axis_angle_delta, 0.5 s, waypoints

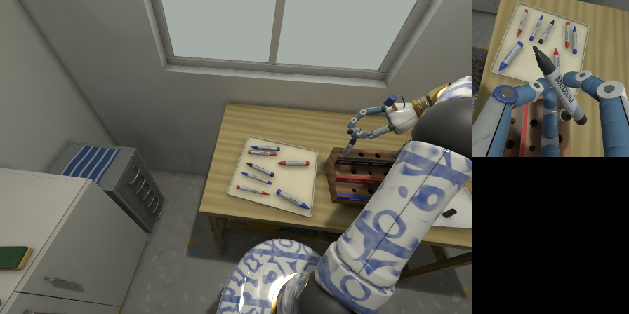R 526 -149 270, 6 70 -72, 93 -29 -21, 12, tips 0 -9 147, 22 13 147, -7 3 146. Base. Camera 14 161 751, 61 8 -79, 13 -99 0

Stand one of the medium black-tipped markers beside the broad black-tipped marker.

position: 1.6 -3.7 0.0; rotation: 0.56 0.28 -0.78 34.1; gripper: 0.0; thumb: 0.0 0.3 -0.2; index: -0.7 -0.5 -0.3; middle: 0.3 -0.1 -0.2
base: 0.0 0.0 0.0
